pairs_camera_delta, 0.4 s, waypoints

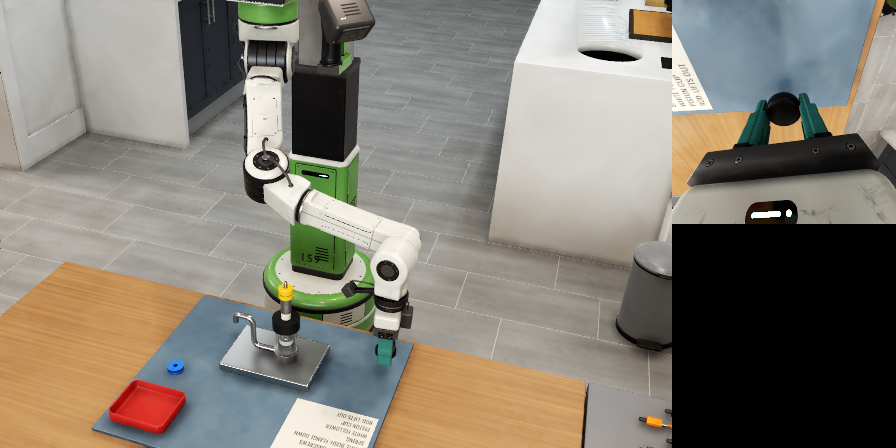R 104 263 1550, -3 86 51, 21 -50 84, 42. Base. Camera 1078, 2 -86 -51

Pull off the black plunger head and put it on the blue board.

position x=+9 y=+33 z=+17 rotation rx=-0.3 ry=+0.1 rz=-0.2 grip=-10 | base forward=+0 left=+0 turn_left=+0.0
